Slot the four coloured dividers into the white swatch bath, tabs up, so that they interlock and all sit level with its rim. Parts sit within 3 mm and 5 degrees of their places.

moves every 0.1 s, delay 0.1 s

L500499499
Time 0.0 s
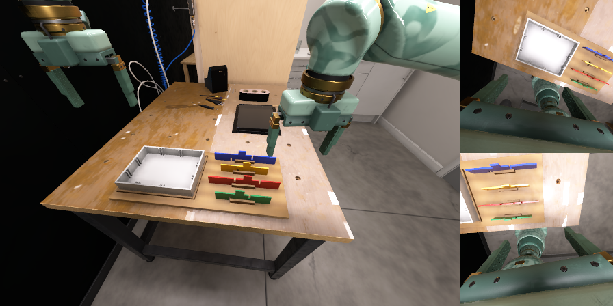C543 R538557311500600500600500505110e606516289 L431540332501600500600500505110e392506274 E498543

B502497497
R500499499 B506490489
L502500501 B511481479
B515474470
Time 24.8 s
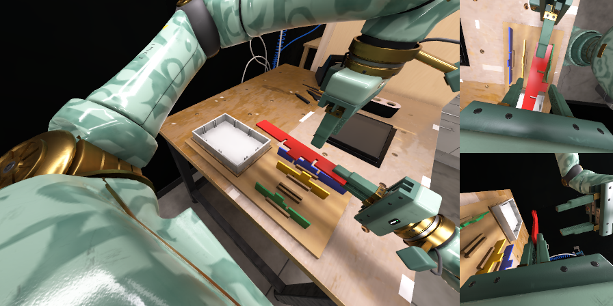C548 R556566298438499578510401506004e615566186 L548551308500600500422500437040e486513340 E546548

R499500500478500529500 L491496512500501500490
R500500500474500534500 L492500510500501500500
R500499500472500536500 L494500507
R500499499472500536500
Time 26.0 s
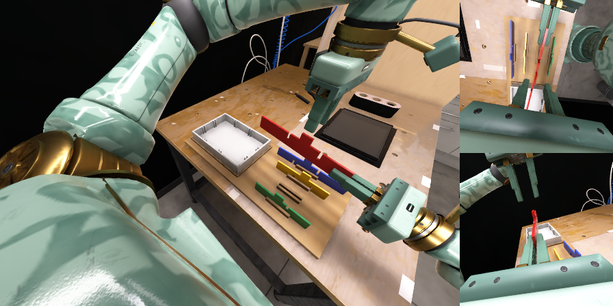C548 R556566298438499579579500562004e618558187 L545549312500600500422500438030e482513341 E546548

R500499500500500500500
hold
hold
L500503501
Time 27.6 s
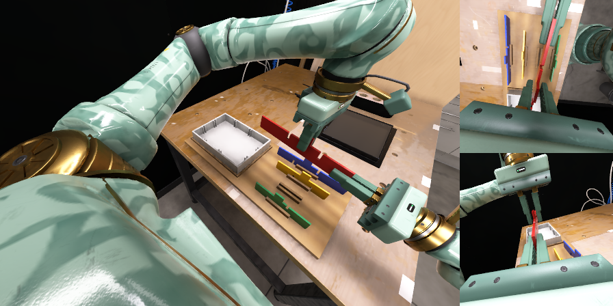C548 R556566298438499579579500562004e618558187 L545565313500600500421500439005e482526345 E546548

hold
hold
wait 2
R499499500500500500526
hold
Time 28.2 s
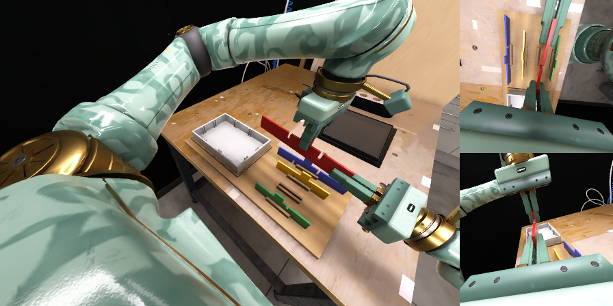C548 R556566298438499579579500562025e618558187 L545565313500600500421500439004e482525345 E546548

hold
hold
R501500498
R503500495
R509500488
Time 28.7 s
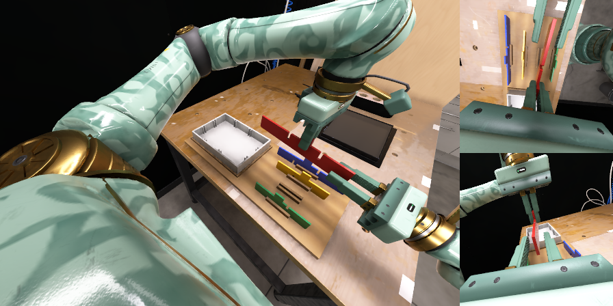C548 R557566297438499579579500562030e618558186 L545565313500600500421500439004e482526344 E546548

R516500479
R520499471
R521497467
R518493464
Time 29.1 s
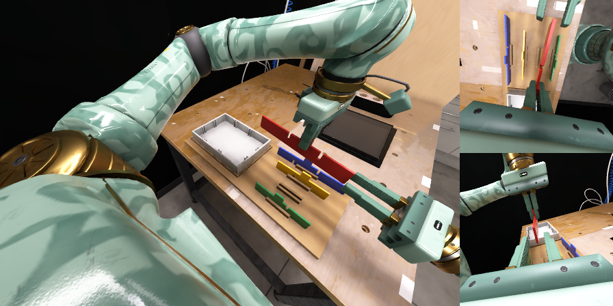C548 R564566288438499579579500562030e618553173 L545565313500600500421500439004e482526345 E546548

R514490460
R509487459
R504485463
R501487473
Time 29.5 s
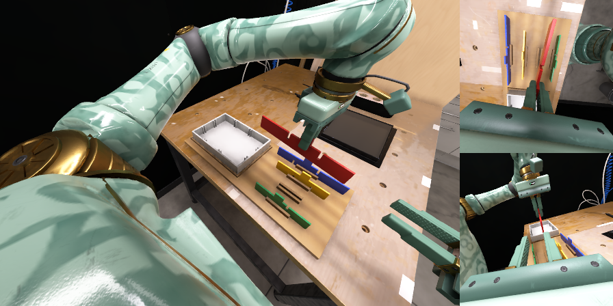C548 R569561271439499579579500561030e614547155 L545565313500600500421500439004e482526345 E546548

R498492486
R498496495
hold
hold
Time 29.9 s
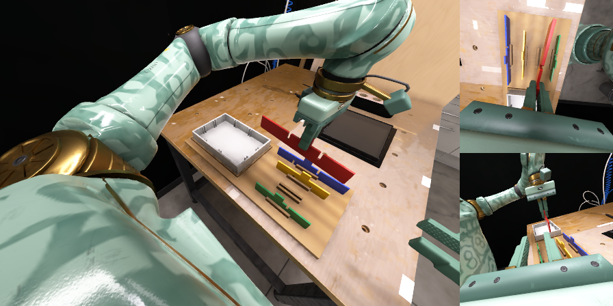C548 R569559265438499579579500562030e612545151 L545565313500600500421500439004e482526344 E546548

hold
L498499501500497500500
R499499500500500501500 L495499503500493500500
L489499508500483500500
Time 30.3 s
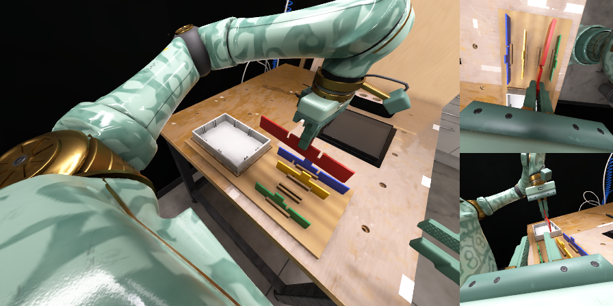C548 R569559265438499579579500562030e612545151 L544565314500600500424500435004e481525345 E546548

L483499514500471500500
L477500520500461500500
L473500524500454500500
L471499525500450500500e463491502
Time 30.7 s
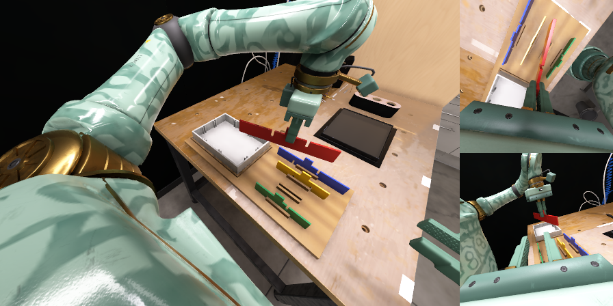C548 R569558265438498579579501562030e612545151 L535565322501600500470500405004e468520347 E546548

L471498525500449500500
L471499525500449501500
L471499525500450501500
L471499525500450501500
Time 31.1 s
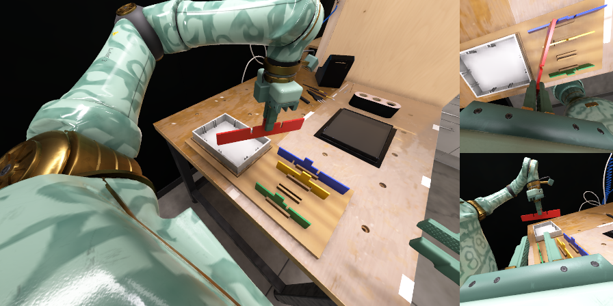C548 R569559265438498579579501562030e612545151 L523565333500600500544500410004e452517347 E546548

L471499525500449500500
L471499525501449500500
L471499525501449501500
R500500499 L471499525501449501500
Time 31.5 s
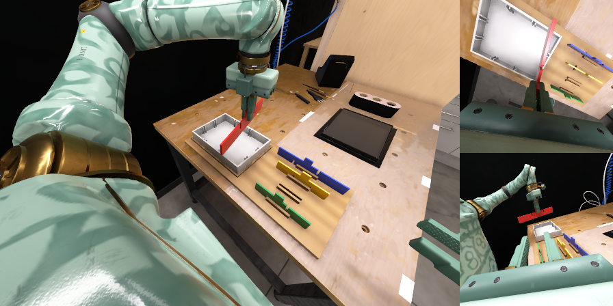C548 R569559265438498579579501562030e613545151 L510565344500600500594500467004e439516344 E546548

L471499525500450500500
L471499524500450500500
L472501524501451500500
L476509521501457501500
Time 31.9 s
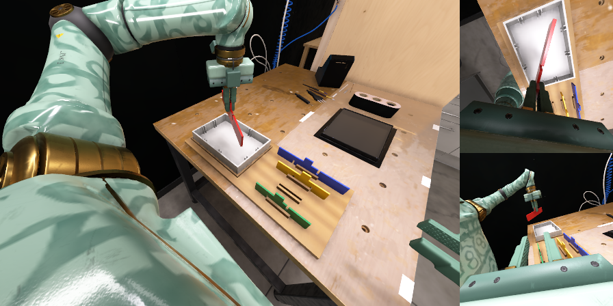C548 R569559265438498579579501562030e612545151 L498565354500600500592500540004e428519341 E546548

L481519517500466501500
L488530511501478500500
L494538505501489500500
L498534501
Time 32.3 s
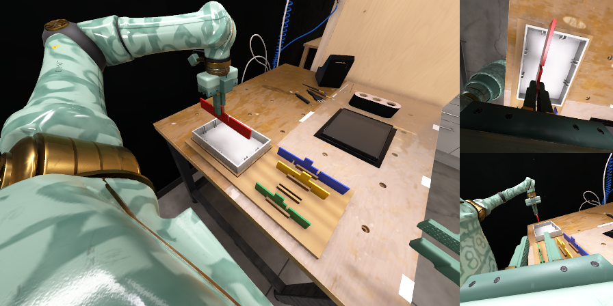C548 R569559265438499579579501562030e612545151 L492578360499600500571501570004e423525340 E546548

L500524499
L500513499
L500506499500500499500
hold
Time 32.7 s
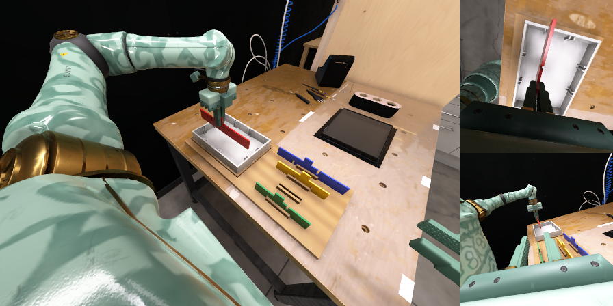C548 R569559265438499579579501562030e612545151 L492585360499600500571500571004e423527341 E546548

L500500500
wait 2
L499500500501500501500
L499503501502500502500
L499509501502500502500
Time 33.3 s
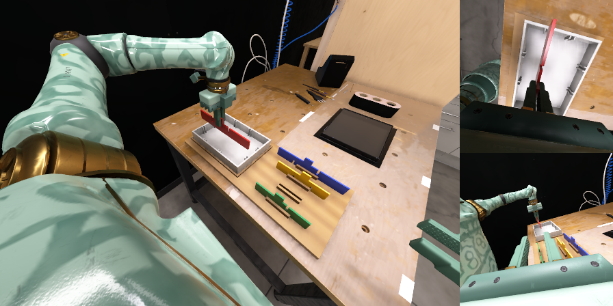C548 R569559265438498579579501562030e612545151 L492585360498600501571500571004e423527341 E546548

L500515501502500501500
L500518501
L499518500
L499513500
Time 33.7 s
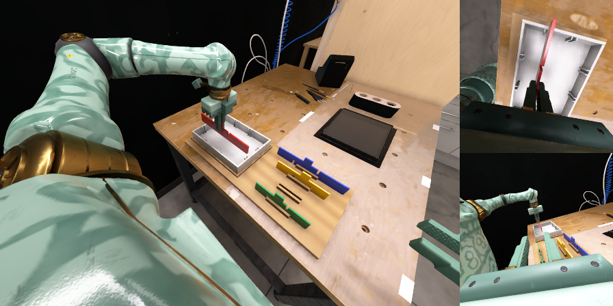C548 R569559265438499579579501562030e612545151 L492592360496600503571500571004e424529341 E546548

L500508499
L501506499
L501506498
L500509499499500499500
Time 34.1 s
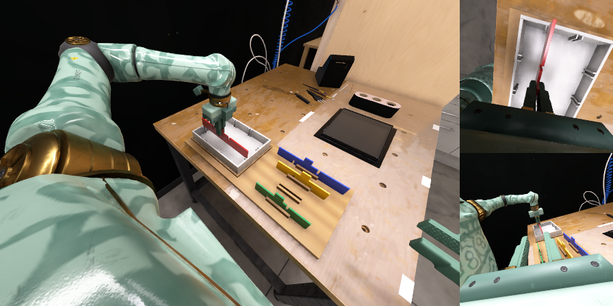C548 R569559265438498579579501562030e612545151 L492596360497600503571500571004e425530342 E546548

L500512500498500498500
L499514500498500498500
L499514500498500498500
L499512500
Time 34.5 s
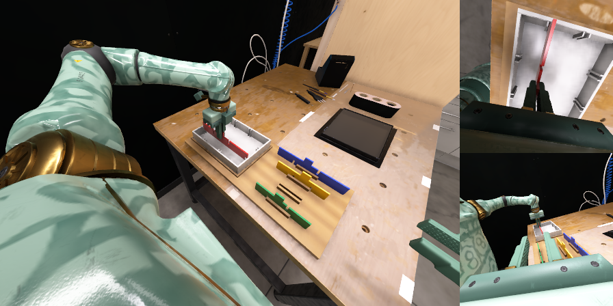C548 R569559265438499579579501562030e612545151 L492602360499600501571500571004e424532342 E546548

L500510500
L500506500
hold
L499501500
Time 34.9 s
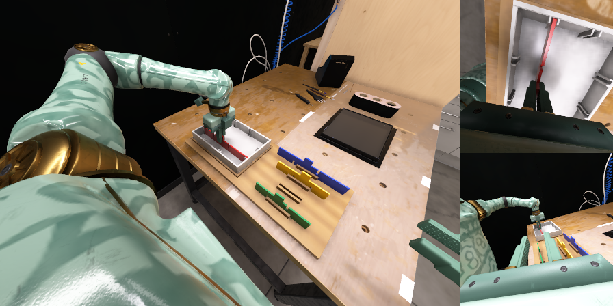C548 R569559265438498579579501562030e612545151 L492606360500600500571500570004e424533342 E546548

hold
hold
L499501500500500500526
hold
hold
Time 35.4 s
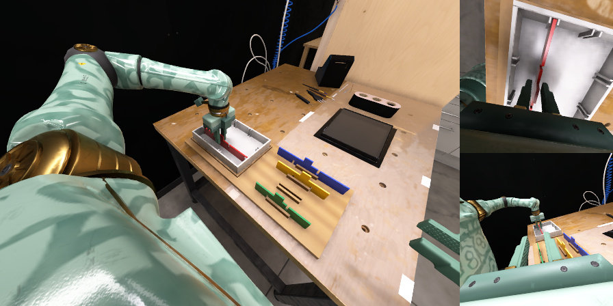C548 R569559265438498579579501562030e612545151 L492606360500600500571500570030e424533342 E546548

hold
L500496499
L500489500
L500477500
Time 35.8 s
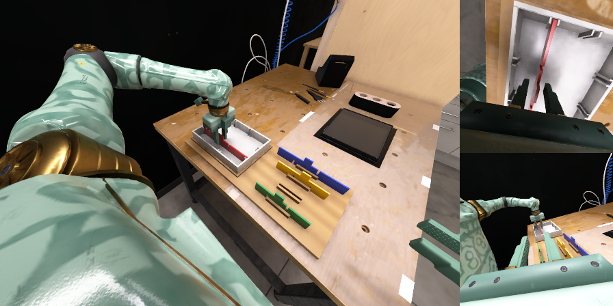C548 R569559265438498579579501562030e612545151 L492604360500600500571500571030e424532342 E546548

L500463499500501500500
L503462495500506500500
L507473490500514500500
L512485482500525501500
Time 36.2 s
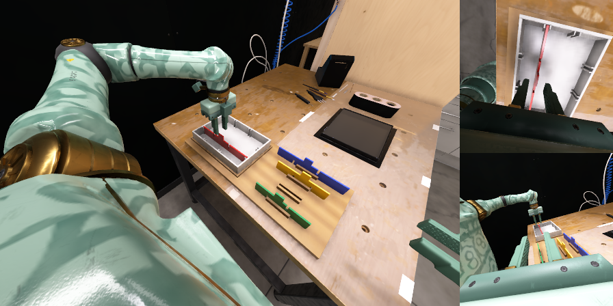C548 R569559265438498579579501562030e612545151 L493590358500600501578499563030e423530341 E546548

L518494474500538501500e515490505
L522499468500546501500
L524500465499549500500
L524500464499551500500
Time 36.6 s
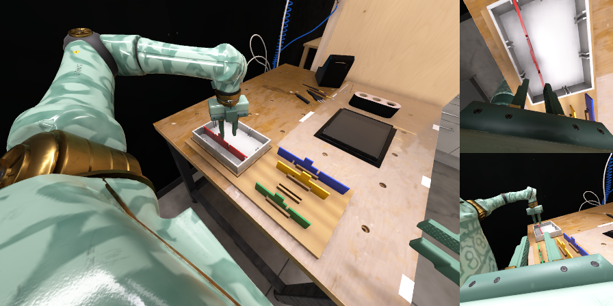C548 R569559265438498579579501562030e612545151 L502589346500600501600500504030e431526344 E546548

L525500464499551500500
L525500464500551500500
L525500465500551500500
L524499465499551500500
